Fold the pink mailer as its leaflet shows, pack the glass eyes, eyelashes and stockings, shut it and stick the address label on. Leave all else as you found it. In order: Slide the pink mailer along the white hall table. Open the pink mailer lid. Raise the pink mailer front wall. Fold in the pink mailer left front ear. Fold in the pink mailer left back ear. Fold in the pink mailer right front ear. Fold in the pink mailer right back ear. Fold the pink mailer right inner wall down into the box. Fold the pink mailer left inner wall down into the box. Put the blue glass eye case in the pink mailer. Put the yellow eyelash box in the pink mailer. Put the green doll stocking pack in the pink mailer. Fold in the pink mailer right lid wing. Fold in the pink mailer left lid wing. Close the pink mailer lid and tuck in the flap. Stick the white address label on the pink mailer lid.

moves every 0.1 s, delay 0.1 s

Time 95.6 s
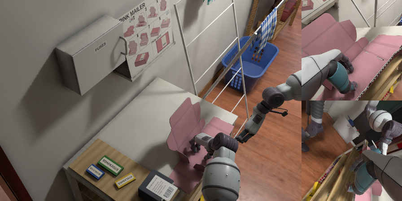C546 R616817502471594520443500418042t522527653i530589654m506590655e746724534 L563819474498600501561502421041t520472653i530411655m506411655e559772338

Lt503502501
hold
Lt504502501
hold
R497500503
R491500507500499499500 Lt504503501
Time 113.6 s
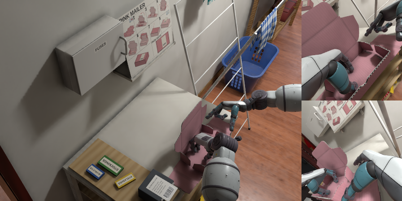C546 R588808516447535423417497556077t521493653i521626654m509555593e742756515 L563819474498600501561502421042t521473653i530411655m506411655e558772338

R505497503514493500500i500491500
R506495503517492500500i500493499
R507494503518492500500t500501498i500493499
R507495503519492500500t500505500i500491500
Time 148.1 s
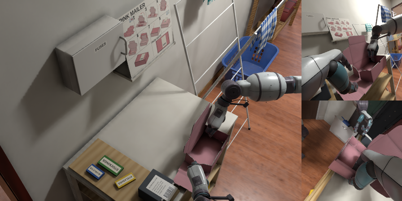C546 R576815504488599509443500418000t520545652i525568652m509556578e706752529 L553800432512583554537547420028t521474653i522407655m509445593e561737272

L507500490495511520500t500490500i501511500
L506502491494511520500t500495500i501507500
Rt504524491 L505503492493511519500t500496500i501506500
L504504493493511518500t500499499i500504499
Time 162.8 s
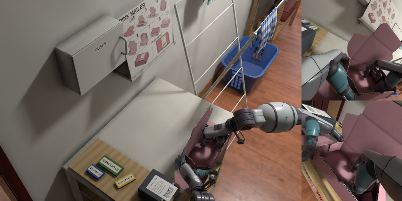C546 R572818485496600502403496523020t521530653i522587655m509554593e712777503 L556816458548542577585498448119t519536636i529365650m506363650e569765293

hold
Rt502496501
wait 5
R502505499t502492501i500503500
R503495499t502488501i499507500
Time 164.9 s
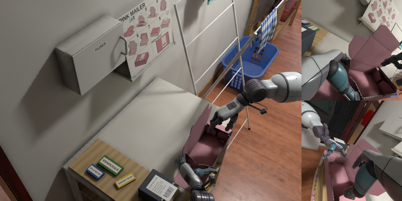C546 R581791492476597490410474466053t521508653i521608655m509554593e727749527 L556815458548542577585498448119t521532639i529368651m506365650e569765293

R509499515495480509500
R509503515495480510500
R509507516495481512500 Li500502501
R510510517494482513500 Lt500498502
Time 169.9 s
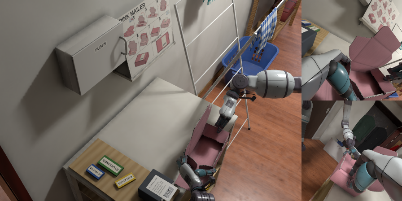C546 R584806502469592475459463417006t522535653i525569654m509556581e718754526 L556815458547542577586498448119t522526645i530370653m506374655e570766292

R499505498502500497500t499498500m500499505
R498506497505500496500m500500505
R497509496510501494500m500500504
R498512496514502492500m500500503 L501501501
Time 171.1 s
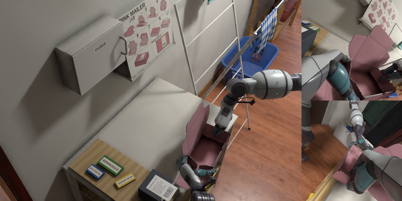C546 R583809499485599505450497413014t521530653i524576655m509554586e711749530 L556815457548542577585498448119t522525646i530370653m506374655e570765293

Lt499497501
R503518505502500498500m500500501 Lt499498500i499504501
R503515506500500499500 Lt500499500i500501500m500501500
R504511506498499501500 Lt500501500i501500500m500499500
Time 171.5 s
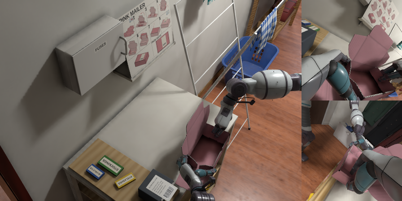C546 R583809499485599505450497413014t521530653i524576655m509554586e711749530 L556815457548542577585498448119t522526645i530369653m506374655e569765293

R505505507495499503500 Li500499500
R506500507492498504500 Lt499500500i499498499m500498500
R505497506488497506500 Lt500500499i499496498m500498500
R503495506485498507500 Li500498499
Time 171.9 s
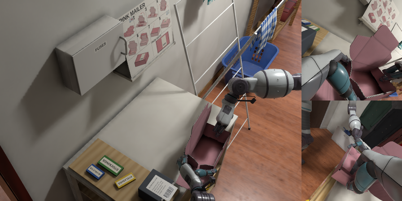C546 R584808501480598496452487413014t521531653i523577655m509554586e715749530 L557816458548542577585498448119t522527645i530369653m506373655e569766293

R502496504488498506500t500508499i501492498m500500499
R501498502492499504500t500509498m500500498 Lt501500500i500499499m500498499
Ri501493498m500500497 Lt503498501i500497498m500494498
R501501500498500500500t500507499m500500496 Lt500497502m500493497
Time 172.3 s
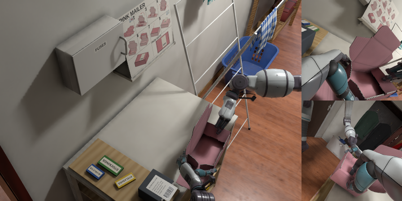C546 R585806502473594479457469415011t522532653i524573655m509554586e717752527 L556815458548542577585498448119t522528644i530367652m506372655e569765293

Rt500504500i501495499 Lt498497502
Rt500503500i501497499m500500499 Lt495497501
Rt500503500i500498500m500500502 Lt499497501m500499499
Rt500502500i500499500m500500503 Lt501498500
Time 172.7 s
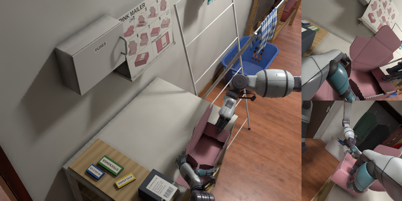C546 R585806502472593477457466416011t521532653i524572655m509555582e717752527 L556815458548542577585498448119t521525646i530364650m506364652e569765293

Rm500500504 Lt503499500
Rt500502499m500500504
R500502499m500500504
Rm500500503 L501502500t501500500
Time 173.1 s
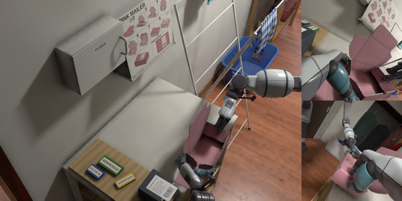C546 R585806502472593477457466416012t521531654i524573655m509554586e717752527 L556815458548542577585498448119t522523646i530364650m506364651e569765293

Rt500502500i500499500m500500502 Lt501501500
Rm500500502
hold
Lt499500500
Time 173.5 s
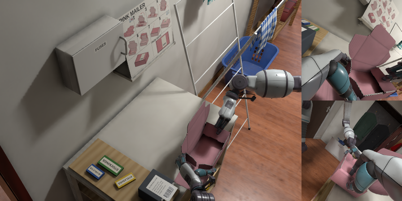C546 R585806502472593477457466416012t521531653i524573655m509554589e717752527 L556815458548542577585498448119t523524646i530364650m506364651e569765293

Rm500500501 L500501500
R501502500502500499500
R502504500504501498500
R501505500507503497500
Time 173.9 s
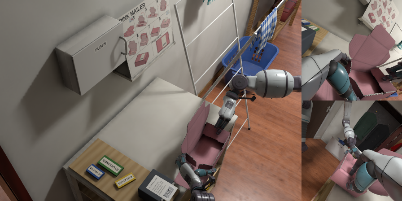C546 R585807502473594478457467416012t521531654i524573656m509554591e717752527 L556815458548542577585498448119t522524646i530364650m506364651e569765293

R501508499509503496500
R501509499509503496500
R500509499508502496500t500506500i500504499m500500502 Lt499499501
R499504499505501497500i499507499 Lt499498502
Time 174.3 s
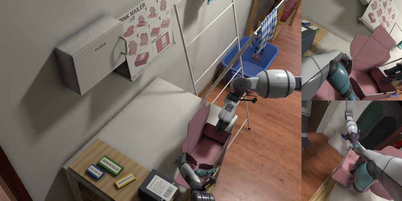C546 R585809502477597490452479415011t521532653i524573656m509554591e718750528 L557816458548542577585498448119t522524646i530364650m506364651e569765293

R499502499i499507499e497496503 Lt500497502
Rt500504499 Lt500497502
Lt500497501
hold
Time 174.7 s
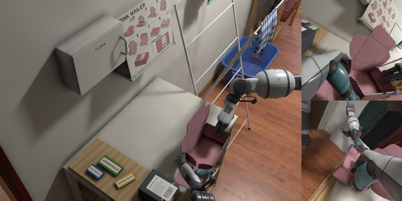C546 R585810502479598494451484414010t521537654i523580654m509554593e717748530 L556815458548542577585498448119t521523647i530364650m506364651e569765293

R500502499502500499500 Lt501497501
R499505499506501497500i500499500
R498507498508501495500i500498500
R498508498509501494500 Li499501500
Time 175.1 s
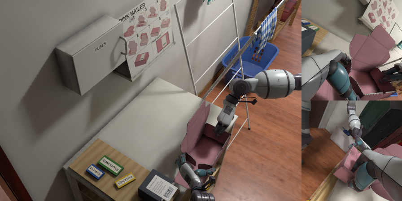C546 R585811502481598498450489414009t521538653i523581654m509554593e716748530 L556816458548542577585498448119t521521648i530363650m506364651e569765293

R499507498507501495500i500497500
Rt501502500
Li500501501
Ri500498500 Lt501497501
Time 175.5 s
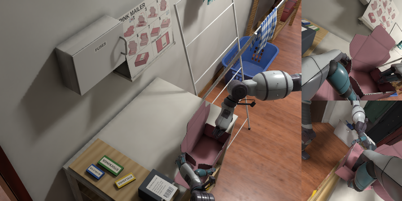C546 R585813501487599508448500414008t521538653i523579655m509554593e712748531 L556816458548542577585498448119t521521648i529363650m506364651e569765293

Rt501502500m499500500 Li500502501
R500502501500501500500t501509498i501492498m500500498 Lt500502498i500498498m500496497
R501502501500502500500t502518495i503483495m500499496 Lt500507496i500493495m500492495
R502502502t503526491i504477491m500500496 Lt501509494i500491493
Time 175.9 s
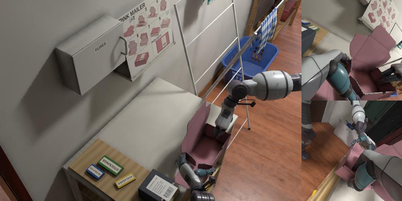C546 R585813501487599508448500414008t521538653i523578655m508554593e712748531 L556816458548542577585498448119t522520648i530363650m506364651e569765293

Ri503482493m500500496 Lt497505497i500495496
R501502502t502523492i503486495m500500496 Lt500501499i500499499m500498499
Rm500500496
R501502502m500500496 Lt501500500
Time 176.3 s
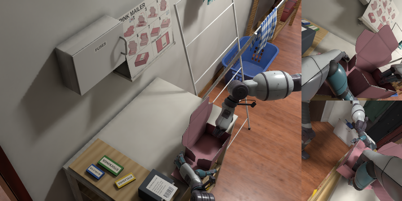C546 R585814502488599508447501415000t522545652i525569652m509556588e713748531 L556816458548542577585498448119t520528643i530356644m506356646e569765293

Rt502520492i502484493m500500496
R502503502t502520493i502481493m500500497
Ri502480492m500500497
R501504502
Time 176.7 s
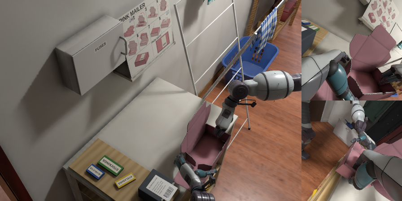C546 R586814502487599508447500415000t522548651i525571653m509556582e714748531 L556816458548542577585498448119t521528643i530356644m506355646e569765293

Rm500500497
R500505501
hold
hold
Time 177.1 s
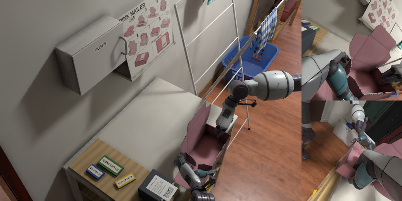C546 R586814502487599508447500415000t521548651i524571653m509556579e714748530 L557816458548542577585498448119t521528643i530356644m506355646e569765293

R500506502
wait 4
L498499502
hold
hold
hold
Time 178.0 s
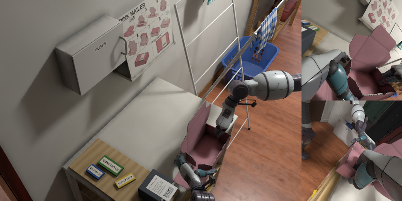C546 R586814503487599508447500415000t521548651i524571653m509556579e714748530 L556815458548542577585498448119t521528643i530356644m506355646e569765293

R500506500t504515495i503483494
Rt504513496i503485495
R500508500t503511496i502487495
R500510500i501488496
R500512500t503510497i501489497
R501514501t502511497
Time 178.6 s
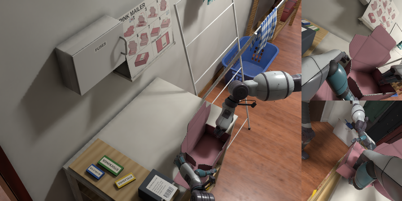C546 R586815502487599508447500415000t522547652i524571653m509556578e714748530 L556815458548542577585498448119t521528643i530356644m506355646e569765293

R501514501t501510497
R501515501i502491497
R501516501
R501516501
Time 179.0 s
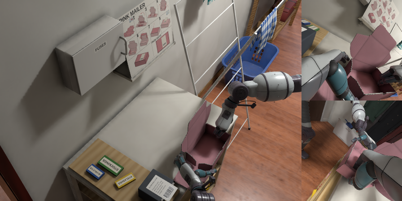C546 R585816502487599508447500415000t522545652i525570654m509557576e713749530 L556815458548542577585498448119t521528643i530356644m506355646e569765293

R501516501t501511497i501492497
hold
Rt501511497
hold
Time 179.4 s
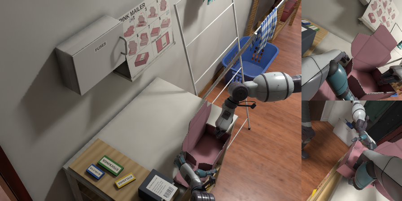C546 R585816502487599509447500415000t522545652i525569653m509557575e713749530 L557815458548542577585498448119t521528643i530356644m506355646e569765293

hold
hold
R502515500t501506499i501496499m500500502 Lt500504498i500496498m500497497
R502514500499501499500t500499500i500499500m500500501 Lt500508496i500493495m500493494
Ri500501500
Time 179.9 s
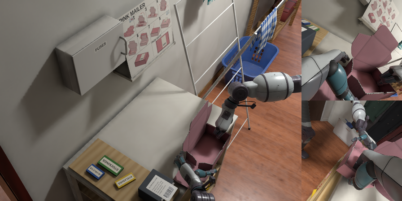C546 R585816502487599509447500416000t521544653i525569653m508557574e713749530 L556815458548542577585498448119t521530642i530354643m506354644e569765293

R502511500 L499499500499500500500
R502506500t501501500i500502500m500500502 L498495497496500502500
R501502500t500500499i499503500 L496490493492500505500
R501499500t501495500i499508501m500500505 L492481485488500507500e483476487
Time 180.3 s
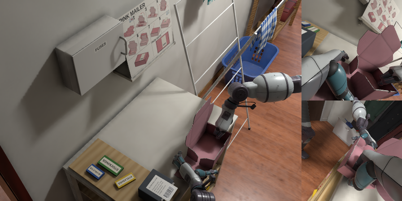C546 R586817502487599508446500416001t521541653i525570653m509556573e714749530 L556814457547546575585498448119t521536639i530349639m506348640e568764292

R501496500t501489500i498515502m500498513 L490475479487500509500
R500496500t500489500i498512501m500498513 L491477480489501507500
R500498500500500500500t500494501i499506501m500500517 L494484486493501504500
R501501501t500498500i500501500 L496492493
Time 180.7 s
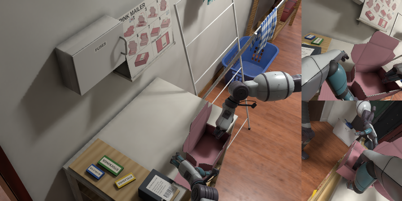C546 R586815502487599508446500416017t522531653i523584654m509554584e714748530 L552805449541562566586498448119t521536639i530349639m506348640e562754286

R501502501m500503513
R500504500m499503513 L499502500499500500500
Ri500501500
Rm499503510
